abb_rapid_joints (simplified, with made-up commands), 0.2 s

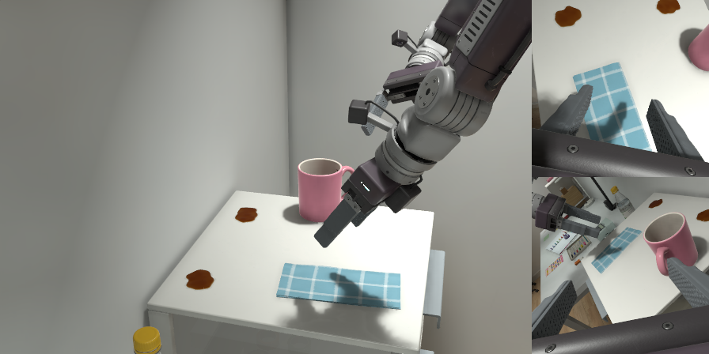R joints 33 46 103 62 80 52, 440 -167 1034, 21 90 -38, 86 -36 -36, 110. L joints 5 23 131 107 18 47, 480 150 983, 52 -24 -82, -42 -91 0, 67. Torso joints 693. Camera 349 897 1410, 28 -86 -42, -96 -29 -3
T_ROB_R: MoveAbsJ [33.5,46.2,103.0,61.6,80.3,52.1], v10, fine, tool0;
T_ROB_R: g_MoveTo 110.0;
T_ROB_L: MoveAbsJ [5.2,23.4,130.6,106.6,17.5,46.9], v10, fine, tool0;
T_ROB_L: g_MoveTo 66.9;
Set_torso [693.2];

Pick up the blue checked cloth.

T_ROB_R: MoveAbsJ [33.4,46.4,103.0,61.7,80.3,52.0], v10, fine, tool0;
T_ROB_L: MoveAbsJ [5.2,23.6,130.5,106.9,17.5,46.7], v10, fine, tool0;
